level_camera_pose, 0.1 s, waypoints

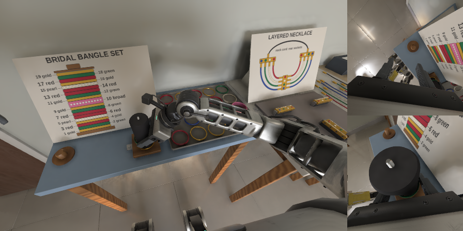R -109 392 258, -71 71 0, 0 0 100, 67. L -410 225 162, 0 100 0, 56 0 83, 60. Base. Head -11 48. Camera 452, 0 75 67, 100 0 0
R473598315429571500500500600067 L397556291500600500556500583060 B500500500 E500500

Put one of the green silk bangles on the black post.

R473604315429571500500500600062 E497499
